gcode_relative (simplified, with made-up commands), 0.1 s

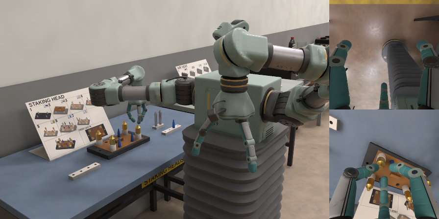R -37 -583 134, 1 0 -100, 100 -7 1, 26, tips 0 -22 147, 18 10 146, -18 11 146. L 485 229 366, 0 0 -100, 51 -86 0, 142, tips 0 82 147, 71 -41 147, -71 -41 147. Base. Camera 1139 570 698, -74 -61 -30, -63 77 -2

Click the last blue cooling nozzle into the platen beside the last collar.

T1 G91 G1 X-26.4 Y1.8 Z0.5 A0.0 B0.0 C0.0 S26.9
